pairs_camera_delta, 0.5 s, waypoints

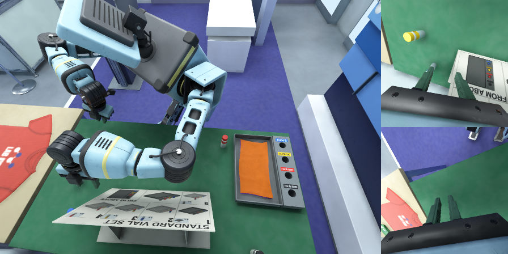R -423 -35 830, -28 45 85, 92 36 12, 18. L -369 204 626, -13 72 69, 99 13 5, 52. Base. Camera 760, -4 -55 -83

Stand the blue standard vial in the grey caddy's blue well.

R: position x=+1 y=+0 z=+0 rotation rx=+0.0 ry=-0.1 rz=+0.0 | L: position x=+1 y=+0 z=+0 rotation rx=+0.0 ry=-0.1 rz=+0.1 | base forward=+16 left=-18 turn_left=-0.3
